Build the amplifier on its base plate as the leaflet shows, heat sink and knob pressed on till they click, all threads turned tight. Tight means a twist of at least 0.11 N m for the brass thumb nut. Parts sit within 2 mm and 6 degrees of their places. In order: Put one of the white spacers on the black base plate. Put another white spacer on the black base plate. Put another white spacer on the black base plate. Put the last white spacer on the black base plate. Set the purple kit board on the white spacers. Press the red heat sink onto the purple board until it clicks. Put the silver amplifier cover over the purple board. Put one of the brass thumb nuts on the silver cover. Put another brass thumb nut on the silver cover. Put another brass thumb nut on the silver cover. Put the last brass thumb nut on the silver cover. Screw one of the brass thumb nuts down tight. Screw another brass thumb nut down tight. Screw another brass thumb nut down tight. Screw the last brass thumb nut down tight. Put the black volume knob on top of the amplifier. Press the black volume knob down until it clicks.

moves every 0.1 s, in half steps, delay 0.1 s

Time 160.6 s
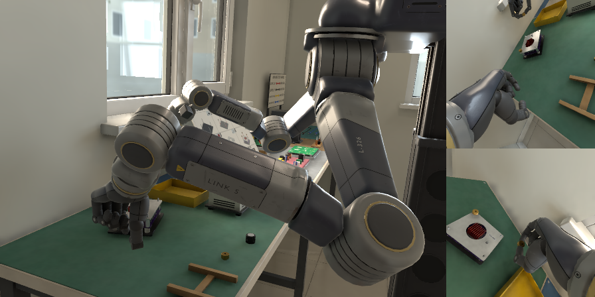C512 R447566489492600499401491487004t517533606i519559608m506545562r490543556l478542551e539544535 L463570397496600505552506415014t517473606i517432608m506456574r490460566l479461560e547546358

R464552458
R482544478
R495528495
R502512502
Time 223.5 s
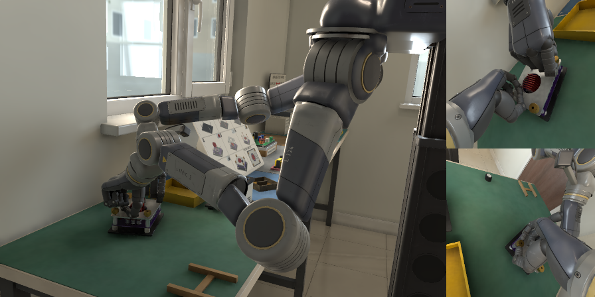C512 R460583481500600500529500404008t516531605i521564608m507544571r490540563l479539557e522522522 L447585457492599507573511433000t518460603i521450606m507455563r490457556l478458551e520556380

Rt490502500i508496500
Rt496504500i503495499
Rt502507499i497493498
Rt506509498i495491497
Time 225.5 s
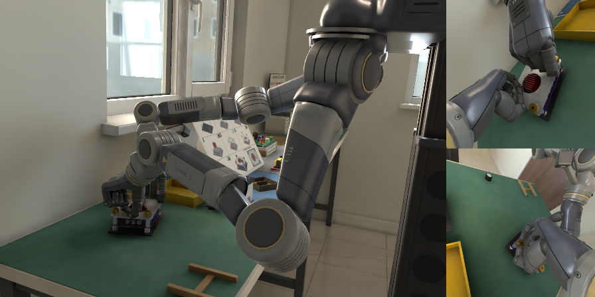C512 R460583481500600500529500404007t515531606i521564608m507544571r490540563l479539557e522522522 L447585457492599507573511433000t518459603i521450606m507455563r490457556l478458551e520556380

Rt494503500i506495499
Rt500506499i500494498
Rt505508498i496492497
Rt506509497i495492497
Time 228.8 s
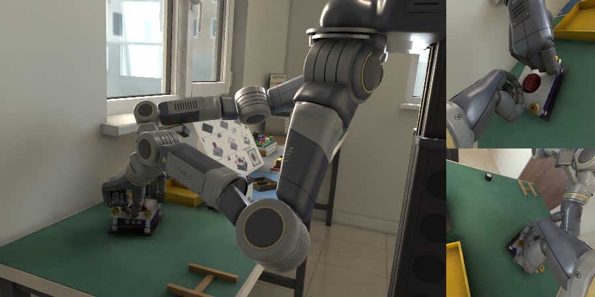C512 R460583481500600500529500404002t518534606i518560608m507544571r490540563l479539557e521522522 L447585457492599507573511433000t518459603i521450606m507455563r490457556l478458551e520556380

Rt502498500i500504500
Rt501497499i499504499
Rt498498499i501503499
Rt493500500i506500500
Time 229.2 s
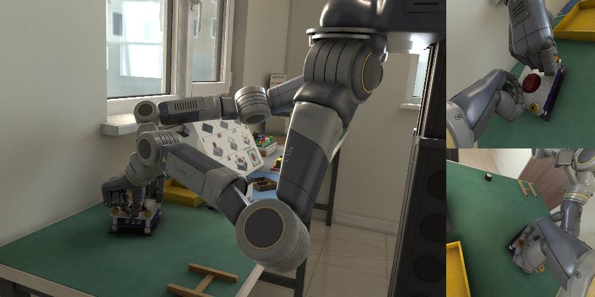C512 R460583481500600500529500404007t519531606i518563608m507544571r490540563l479539557e521522522 L447585457492599507573511433000t518459603i521450606m507455563r490457556l478458551e520556380

Rt490502500i510498500
Rt490502500i509496500
Rt495503500i504495500
Rt501506499i499493498
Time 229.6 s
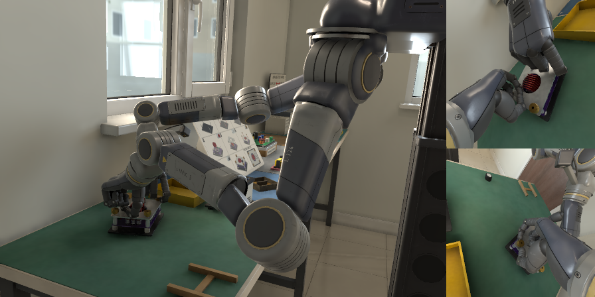C512 R460583481500600500529500404004t508533606i528561608m507544571r490540563l479539557e522522522 L447585457492599507573511433000t518459603i521450606m507455563r490457556l478458551e520556380

Rt505509498i495491497
Rt507507498i495492497
hold
Ri496494497
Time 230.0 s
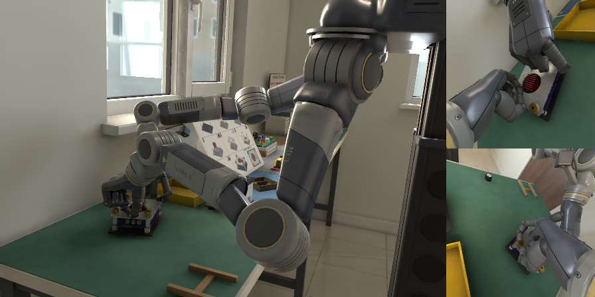C512 R460583481500600500529500404000t510537606i527557608m507544571r490540563l479539557e522522522 L447585457492599507573511433000t518459603i521450606m507455563r490457556l478458551e520556380

Rt506505497i496494496
Rt507505497i496494496
Rt507505497i496494496
Rt507506496i496494496
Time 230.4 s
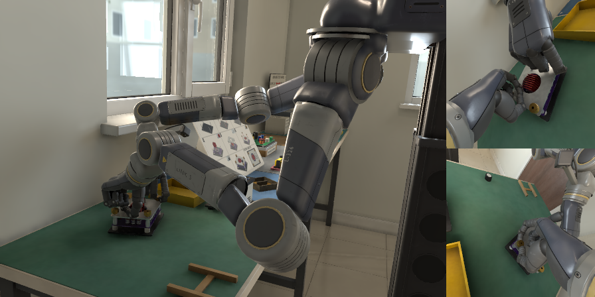C512 R460583481500600500529500404001t513535606i524558608m507544571r490540563l479539557e521522522 L447585457492599507573511433000t518459603i521450606m507455563r490457556l478458551e520556380

Rt507506496i497493496
hold
Rt503499500i499500500
Rt502498500i499502500
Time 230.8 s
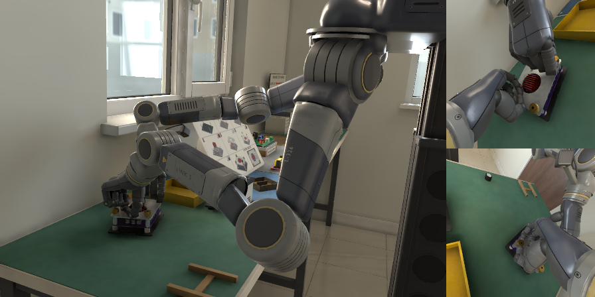C512 R460583481500600500529500404003t518534606i519560608m507544571r490540563l479539557e521522522 L447585457492599507573511433000t518460603i521450606m507455563r490457556l478458551e520556380

Rt502497500i499504500
Rt500498499i500503499
Rt495499499i504501499
Rt490501500i508499500
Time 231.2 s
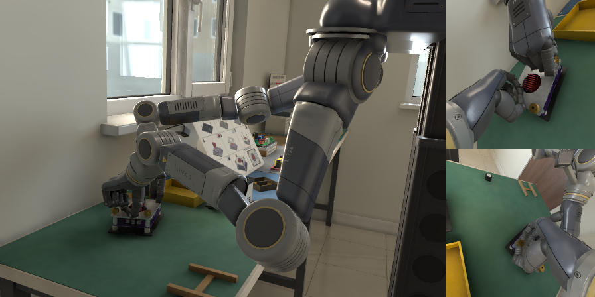C512 R460583481500600500529500404007t520531606i518563608m507544571r490540563l479539557e521522522 L447585457492599507573511433000t518459604i521450606m507455563r490457556l478458551e520556380

Rt489502500i510497500
Rt493503500i507496500
Rt499505500i501494499
Rt504508499i496492498
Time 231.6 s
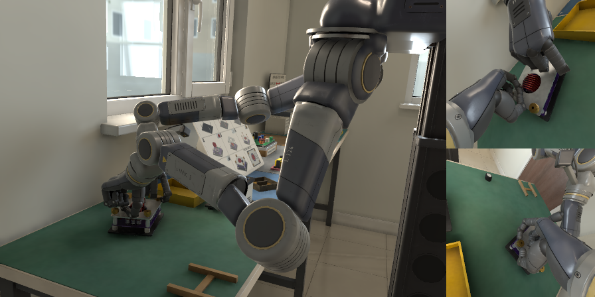C512 R460583481500600500529500404003t508534605i529560608m507544571r490540563l479539557e522522522 L447585457492599507573511433000t518459603i521450606m507455563r490457556l478458551e520556380

Rt505509498i494491497
Rt505505498
Rt505505498i496494497
Rt506505497
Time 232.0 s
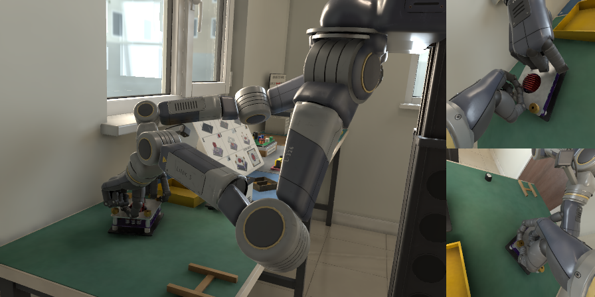C512 R460583481500600500529500404000t510537606i525557608m507544571r490540563l479539557e522522522 L447585457492599507573511433000t518459603i521450606m507455563r490457556l478458551e520556380

Rt507505497i497494496
Rt507505497i496494496
Rt507506496
Rt507506496i497493496
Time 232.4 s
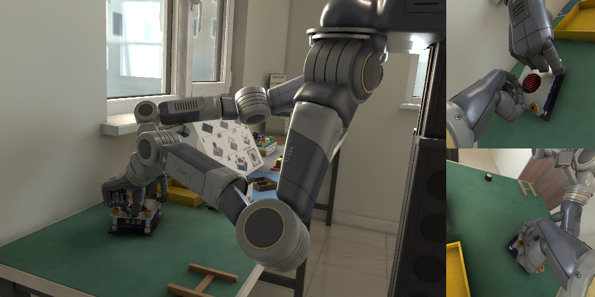C512 R460583481500600500529500404001t514535606i521559608m507544571r490540563l479539557e522522522 L447585457492599507573511433000t518459603i521450606m507455563r490457556l478458551e520556380

hold
hold
Rt502499500i500501500
Rt502497500i500504500
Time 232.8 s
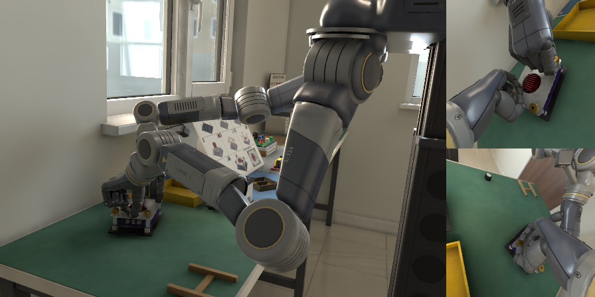C512 R460583481500600500529500404003t518534606i518559608m507544571r490540563l479539557e521522522 L447585457492599507573511433000t518459603i521450606m507455563r490457556l478458551e520556380

Rt501497500i499504500 L504522499
Rt497498499i502502499
Rt492500500i507500500
Rt489502500i510497500
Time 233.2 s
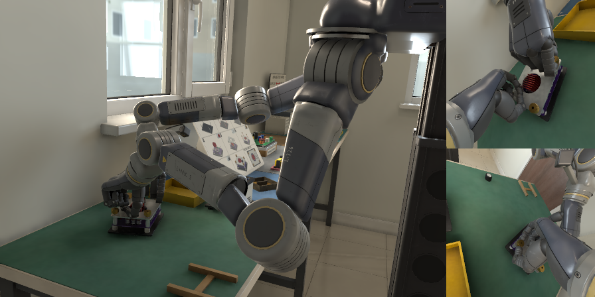C512 R460583481500600500529500404008t517531605i519564608m507544571r490540563l479539557e521522522 L447585457492599507573511433000t518459604i521450606m507455563r490457556l478458551e520556380

Rt491503500i509496500
Rt496504500i503495499
Rt502507499i497493498
Rt505509498i494491497
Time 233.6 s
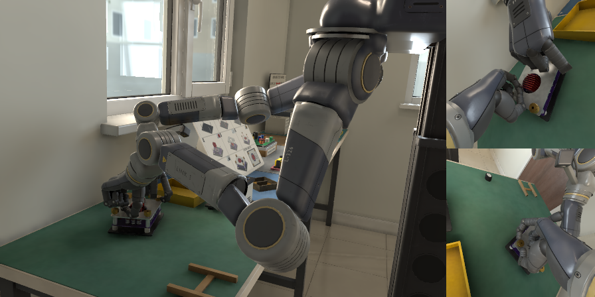C512 R460583481500600500529500404002t507535606i529559608m507544571r490540563l479539557e522522522 L447585457492599507573511433000t518459604i521450606m507455563r490457556l478458551e520556380

Rt506506498
Rt506505498 L504524499
hold
Rt507505497i496494496
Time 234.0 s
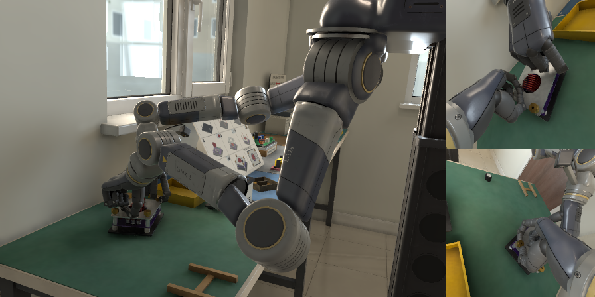C512 R460583481500600500529500404000t510537606i526557608m507544571r490540563l479539557e522522522 L447585457492599507573511433000t518459604i521449606m507455563r490457556l478458551e521556380

Rt507505497i495494496
Rt507505497
Rt507506496i497493496
Rt507507496i498493496
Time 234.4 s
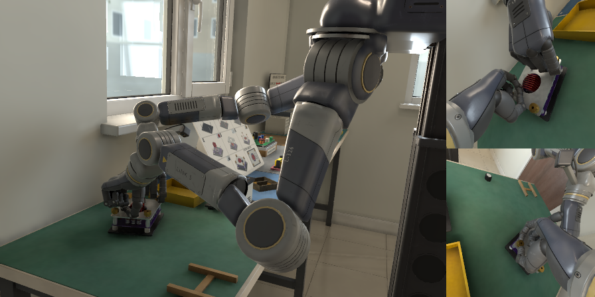C512 R460583481500600500529500404002t515535606i521559608m507544571r490540563l479539557e521522522 L447585457492599507573511433000t518459604i521449606m507455563r490457556l478458551e521556380

hold
Rt503499500i499500500
Rt502498500i499503500
Rt502497499i500504499
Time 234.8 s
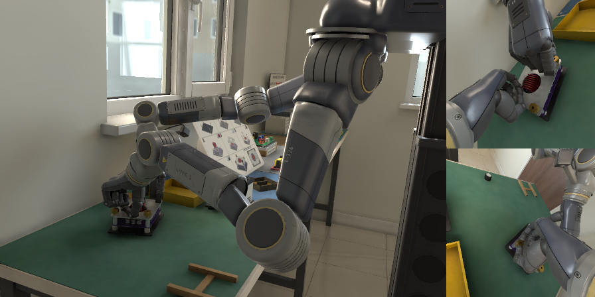C512 R460583481500600500529500404005t519533606i518561609m507544571r490540563l479539557e521522522 L447585457492599507573511432000t518459604i521449606m507455563r490457556l478458551e521556380

Rt499498499i501503499
Rt494499500i505501500
Rt490501500i509498500
Rt489502500i509496500
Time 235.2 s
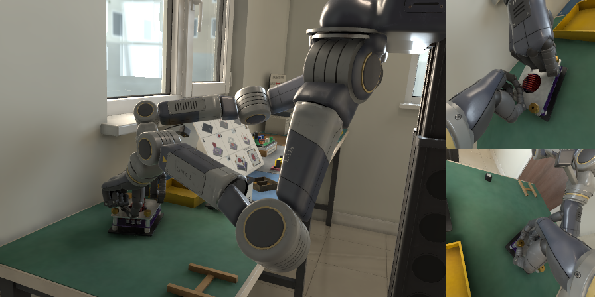C512 R460583481500600500529500404008t515531606i521564608m507544571r490540563l479539557e522522522 L447585457492599507573511433000t518459604i521449606m507455563r490457556l478458551e521556380

Rt494503500i505495500
Rt500506500i500494499
Rt505509498i496492497
Rt506509497i495491496
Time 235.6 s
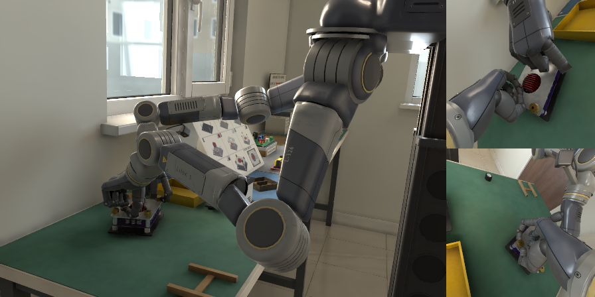C512 R460583481500600500529500404000t508536606i528558608m507544571r490540563l479539557e522522522 L447585457492599507573511433000t518459604i521449606m507455563r490457556l478458551e521556380

Rt506505498i496493497
Ri495493497
Rt507505497i495494496
Ri495494496
Rt507505497i496494496
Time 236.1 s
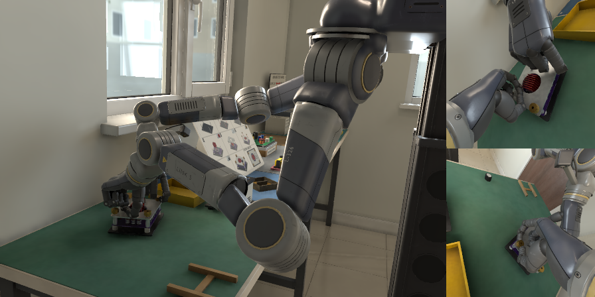C512 R460583481500600500529500404000t512536606i525558608m507544571r490540563l479539557e521522522 L447585457492599507573511433000t518459604i521449606m507455563r490457556l478458551e521556380

Rt507506496i496493496
Rt507507496i497493496
Rt506507496
hold
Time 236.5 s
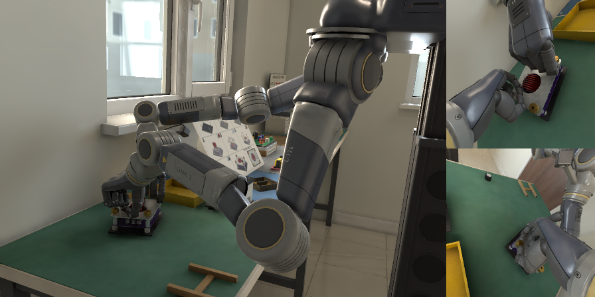C512 R460583481500600500529500404002t517534606i519559608m507544571r490540563l479539557e521522522 L447585457492599507573511433000t518459604i521449606m507455563r490457556l478458551e521556380

Rt502499500i499502500
Rt502497500i500505500
Rt501497499
Rt496498499i503502499
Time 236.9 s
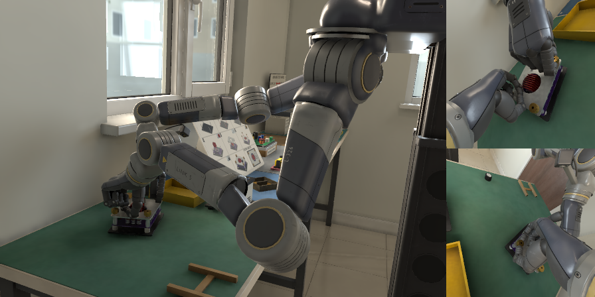C512 R460583481500600500529500404006t519532606i518563608m507544571r490540563l479539557e521522522 L447585457492599507573511432000t518459604i521449606m507455563r490457556l478458551e521556380

Rt491500500i508499500
Rt489502501i510497500
Rt491503500i507495500
Rt497505499i501494499
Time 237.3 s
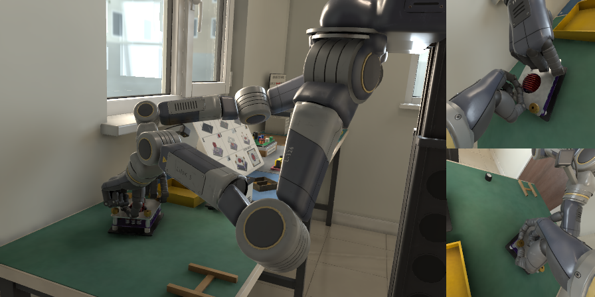C512 R460583481500600500529500404006t509532606i527562608m507544571r490540563l479539557e522522522 L447585457492599507573511433000t518459604i521449606m507455563r490457556l478458551e521556380

Rt503507499i497492498
Rt506509498i495491497
Rt506506499
Rt506505498
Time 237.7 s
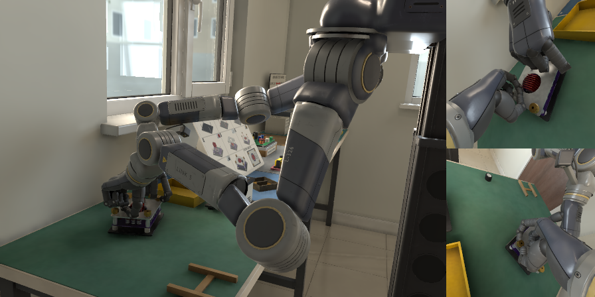C512 R460583481500600500529500404000t509537606i527557608m507544571r490540563l479539557e522522522 L447585457492599507573511433000t518459604i521449606m507455563r490457556l478458551e521556380

R500502500t506504497i495494496
Rt507504497
Rt507505497i495494496
Rt507506497
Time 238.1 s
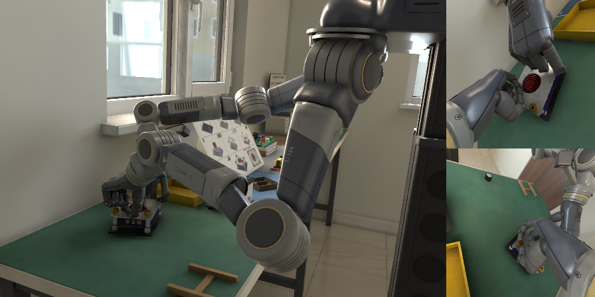C512 R460583481500600500529500404001t513535606i523558609m507544571r490540563l479539557e521522522 L447585457492599507573511433000t518459604i521449606m507455563r490457556l478458551e520556380

Ri497493496
Rt505507496
Rt505507496
Rt502499500i499501500
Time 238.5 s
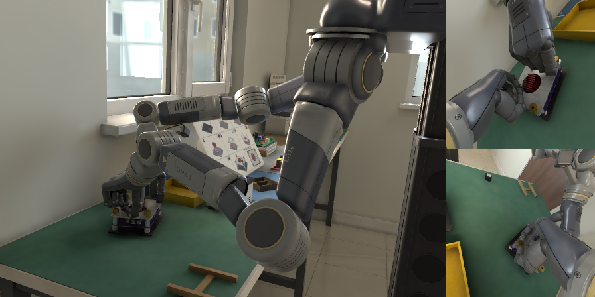C512 R460583481500600500529500404002t518534606i518559608m507544571r490540563l479539557e521522522 L447585457492599507573511433000t518459604i521449606m507455563r490457556l478458551e520556380

Rt502498500i500504500
Rt501497500i500505500
Rt498498499i502503499
Rt493499500i506500500
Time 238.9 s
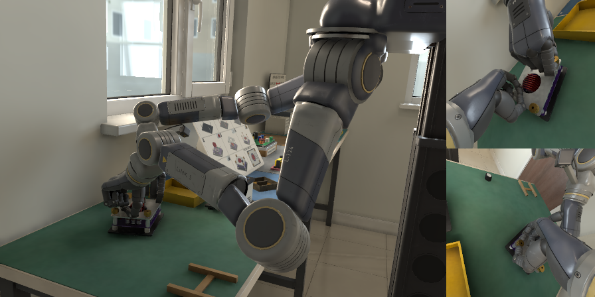C512 R460583481500600500529500404007t520532606i518564608m507544571r490540563l479539557e521522522 L447585457492599507573511433000t518459604i521449606m507455563r490457556l478458551e521556380

Rt489501500i509497500
Rt490502500i509496500
Rt495504500i504495499
Rt501506499i498493498
